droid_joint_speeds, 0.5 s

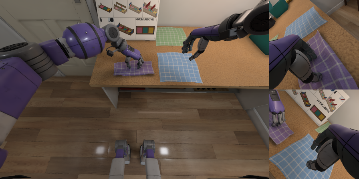R joints 101 73 -65 122 69 -65 32, 499 -241 164, 1 1 -100, 95 33 2, 32, tips 15 24 124, 21 70 125, 4 71 125, -13 71 122. L joints 102 25 -84 72 104 -57 -54, 558 4 15, 0 -1 -100, -1 100 -1, 41, tips 15 -19 124, 21 -75 125, 4 -77 125, -12 -74 122. Torso joints 364. Base. Head 0 62. Camera 169 0 444, 47 0 -88, 0 -100 0

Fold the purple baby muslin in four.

[0.00, 0.00, 0.00, 0.00, 0.00, 0.00, 0.00, 0.67, 0.000, 0.000, 0.000, 0.000, 0.000, 0.000, 0.000, 0.000, 0.000, 0.000, 0.000, 0.000, 0.00, 0.00, 0.00, 0.00, 0.00, 0.00, 0.00, 0.73, 0.000, -0.001, 0.003, 0.000, 0.005, 0.001, 0.000, 0.009, 0.002, 0.000, 0.010, 0.000, 0.000, 0.000, 0.000, 0.000, 0.00, 0.00]
